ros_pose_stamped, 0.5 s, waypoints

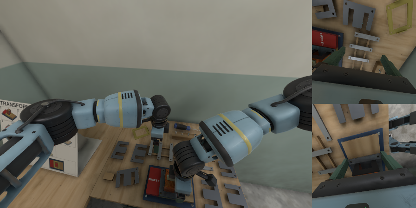R 335 -91 43, 0 -1 -100, -99 16 0, 95. L 501 -12 93, 0 0 -100, 99 -16 0, 106. Head 0 38. Camera 181 0 565, 79 0 -62, 0 -100 0
right_pose: {position: {x: 0.3354, y: -0.0913, z: 0.0432}, orientation: {x: 0.649, y: -0.761, z: 0.003, w: 0.003}}
right_gripper: {position: 0.0950}
left_pose: {position: {x: 0.5008, y: -0.0115, z: 0.0929}, orientation: {x: -0.763, y: -0.646, z: -0.002, w: 0.000}}
left_gripper: {position: 0.1060}
head: {pan: 0.000, tilt: 0.665}

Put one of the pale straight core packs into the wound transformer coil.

right_pose: {position: {x: 0.3352, y: -0.0912, z: 0.0411}, orientation: {x: 0.649, y: -0.761, z: 0.005, w: 0.001}}
right_gripper: {position: 0.1060}
left_pose: {position: {x: 0.5010, y: -0.0110, z: 0.0928}, orientation: {x: -0.763, y: -0.646, z: -0.001, w: 0.000}}
